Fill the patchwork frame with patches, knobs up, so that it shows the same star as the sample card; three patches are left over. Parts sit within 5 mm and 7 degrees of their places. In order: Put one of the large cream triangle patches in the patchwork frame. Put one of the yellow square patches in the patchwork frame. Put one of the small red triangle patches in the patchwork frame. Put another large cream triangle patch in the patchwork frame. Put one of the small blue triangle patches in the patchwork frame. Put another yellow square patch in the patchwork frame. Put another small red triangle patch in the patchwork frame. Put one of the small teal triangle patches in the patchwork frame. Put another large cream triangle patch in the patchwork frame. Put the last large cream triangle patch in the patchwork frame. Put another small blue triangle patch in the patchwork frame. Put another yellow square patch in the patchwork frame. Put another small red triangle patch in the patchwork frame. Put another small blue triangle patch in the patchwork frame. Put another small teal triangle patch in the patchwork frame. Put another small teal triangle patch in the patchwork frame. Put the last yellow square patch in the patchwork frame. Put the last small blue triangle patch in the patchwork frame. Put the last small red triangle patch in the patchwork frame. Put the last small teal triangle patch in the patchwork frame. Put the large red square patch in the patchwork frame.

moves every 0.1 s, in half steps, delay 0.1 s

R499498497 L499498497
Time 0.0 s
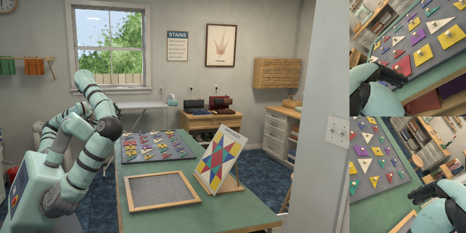C513 R424569527500600500583500556081t513490603i518589604m503590605e442562462 L391616605500600500417500444081t513510603i518411604m503410605e310607615

R497492496 L497492496e504498502
R495482493501500498500e495484493 L496480495501500498500e498486499
R493468492e487466482 L494466494e495472497
R491458491e483452477 L494458494e496460498
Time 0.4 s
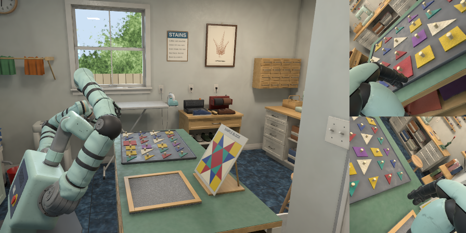C513 R423566527500600500583500556081t513490603i518589604m503590605e440560461 L391614605500600500417500444081t513510603i518411604m503410605e309605614

R495450493e480444478 L496450495e501454498
R497446496501500498500e478442479 L497444496501500498500e506456501
R501450498e482446483 L499448497e504456500
R501452498e485448485 L501452498e502454496
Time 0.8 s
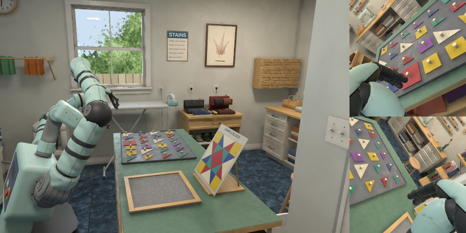C513 R422555526501600500583499556081t513490603i518589604m503590605e434548455 L390602604501600500417501444081t513510603i518411604m503410605e308595613

R501456498e489452487 L502454496e500452496
R502456496e491452488 L499456497e498454495
R500456496e491452488 L499458497e498454495
R499458497e490452490 L499456497e498454495
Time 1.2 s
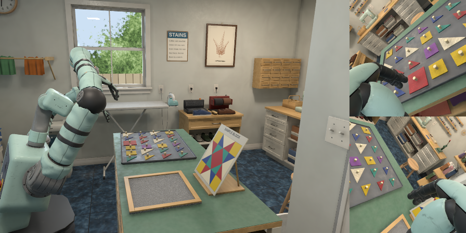C513 R422545526501600500583499556081t513490603i518589604m503590605e431536452 L390592604501600500417501444081t513510603i518411604m503410605e307584612

R501458498e489454492 L499456497e500454496
R501458498e489456492 L502458496e500456496
R503460499e490456492 L501460498e502458496
R501458498502500501500e489454492 L501458498502500501500e500456496
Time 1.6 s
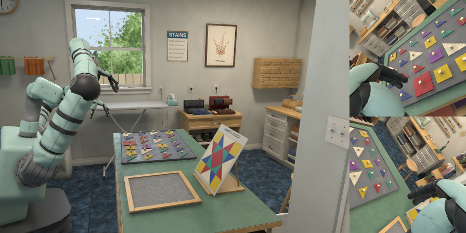C513 R422536526501600500583499556081t513490603i518589604m503590605e427525449 L390583604501600500417501444081t513510603i518411604m503410605e306573610

R502460496e490456492 L501458498e500456496
R502462496e491458495 L500460496500500500500e498458495
R503460499500500500500e490458497 L502462496e500458496
R503460499e489456496 L501460498e500458496
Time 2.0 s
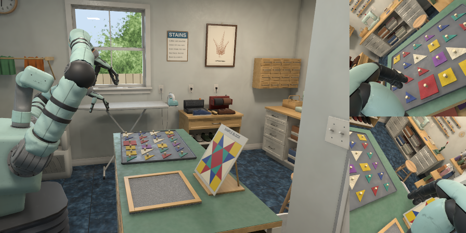C513 R423528526501600501583499556081t513490603i518589604m503590605e425514447 L390575604501600500417501444081t513510603i518411604m503410605e305563609

R503466499499500502500e491458495 L500464500500500500500e498458495
R504474497e496462495 L503474499e498462495
R504484497e497476496 L503484499e499474497
R504494497e498492499 L502494496500500500500
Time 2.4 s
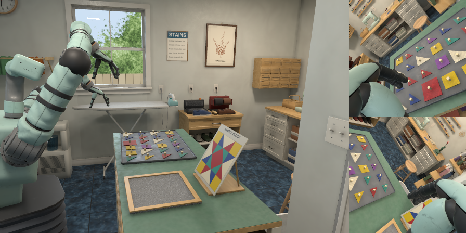C513 R423522527500600500583500556081t513490603i518589604m503590605e422505446 L391569605500600500417500444081t513510603i518411604m503410605e305554608

hold
hold
hold
R496494495
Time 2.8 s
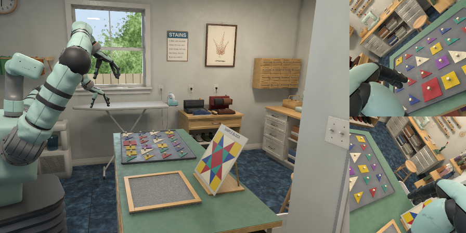C513 R424522527500600500583500556081t513490603i518589604m503590605e422504446 L391569605500600500417500444081t513510603i518411604m503410605e304553607

E504502
E524513
E552529
E578543
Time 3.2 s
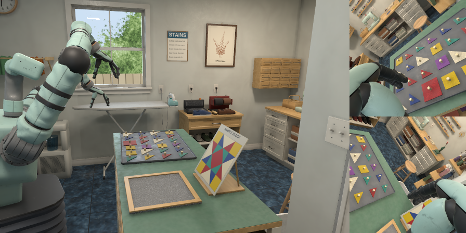C513 R424521527500600500583500556081t513490603i518589604m503590605e422504446 L391569605500600500417500444081t513510603i518411604m503410605e304553607

E587547
E574540
E546525
hold
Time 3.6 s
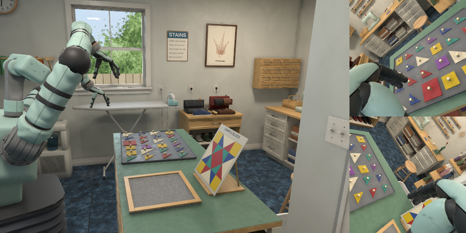C513 R424521527500600500583500556081t513490603i518589604m503590605e422504446 L391569605500600500417500444081t513510603i518411604m503410605e304553607

hold
hold
hold
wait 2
B500500499
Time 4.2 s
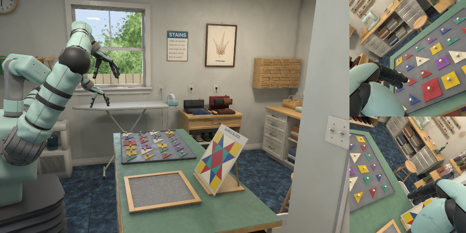C513 R424521527500600500583500556081t513490603i518589604m503590605e422504446 L391569605500600500417500444081t513510603i518411604m503410605e304553607

B502502492
B505504480
B508506467
B511508456
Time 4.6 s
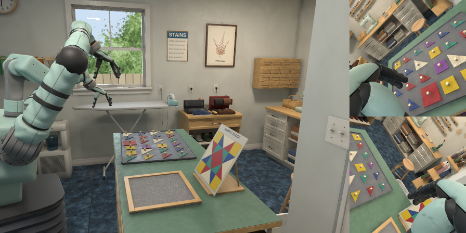C513 R426521525500600500585500552081t513490603i518589604m503590605e421504445 L397569604500600500415500448081t513510603i518411604m503410605e309553610

B514510447
B516511439
B518512432
B519513428
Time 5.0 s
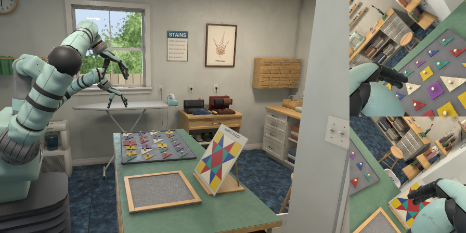C513 R436521516500600500593500537081t513490603i518589604m503590605e418504438 L421569599500600500407500463081t513510603i518411604m503410605e333553619

B519513426
B520513426
B519513428
B518512432
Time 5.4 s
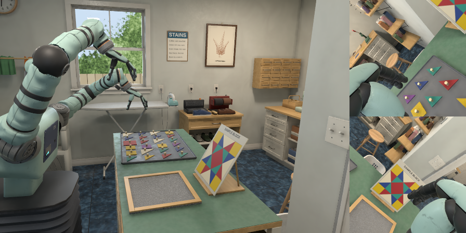C513 R447521502500600500599500515081t513490603i518589604m503590605e412504430 L451569586500600500401500485081t513510603i518411604m503410605e370553625

B516511439
B513510448
B511508458
B508506469
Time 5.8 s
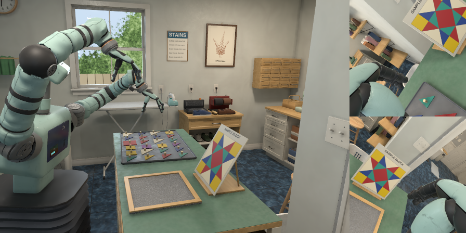C513 R453521489500600500600500497081t513490603i518589604m503590605e405504424 L472569571500600500400500503081t513510603i518411604m503410605e400553624

B505504481
L496496499
hold
hold
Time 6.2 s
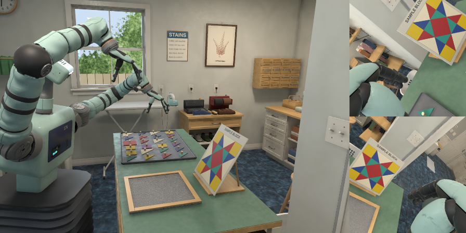C513 R454521485500600500600500492081t513490603i518589604m503590605e402504423 L477569567500600500400500508081t513510603i518411604m503410605e411553623

hold
hold
hold
hold
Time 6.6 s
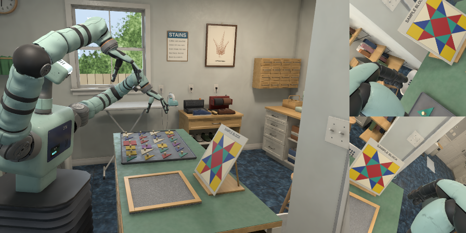C513 R454521486500600500600500492081t513490603i518589604m503590605e402504423 L477569567500600500400500508081t513510603i518411604m503410605e411553623

Li501500500
Lm501500500
Li502500500m502500500
hold
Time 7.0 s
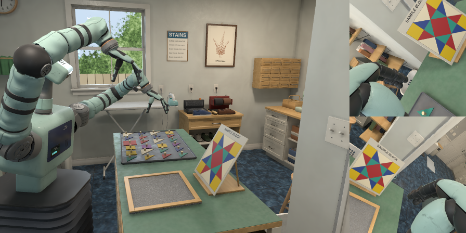C513 R454521486500600500600500492081t513490603i518589604m503590605e402504423 L477569567500600500400500508081t513510603i519411604m504410605e411553623

hold
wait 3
L496498499502502501500
L492506506503506503500
L484522518508514508500e477490508
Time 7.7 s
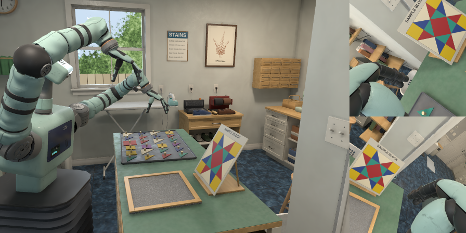C513 R454521486500600500600500492081t513490603i518589604m503590605e402504423 L477569567500600500400500508081t513510603i520411604m505410605e411553623

L477536531511524513500e459478511
L469546545510530517500e446480516
L463552558508534517500e435482517
L458556567503536513500e422484518
